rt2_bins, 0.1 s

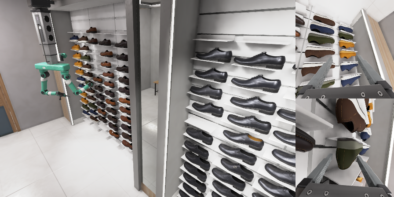R 499 -253 1099, 86 46 -22, -47 88 0, 80. L 220 72 918, 82 8 -57, -9 100 1, 80. Base. Camera -1985 -2056 2041, 88 25 -39, 28 -96 0

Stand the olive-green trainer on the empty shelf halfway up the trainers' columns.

0 113 136 129 126 130 124 0 128 128 128 128 128 128 0 128 128 128
